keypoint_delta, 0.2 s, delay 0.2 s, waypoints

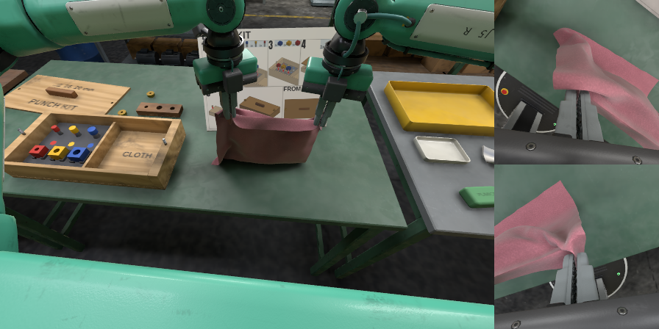R 162 312 360, -1 100 -1, 96 0 -28, 3. L -40 310 383, 0 100 0, 91 0 42, 3. Base. Head 6 53. Camera 1321, 0 80 60, 100 0 0

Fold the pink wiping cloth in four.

R504515476496500501505500499 L503516476504500502496500498 B500499500 E500500
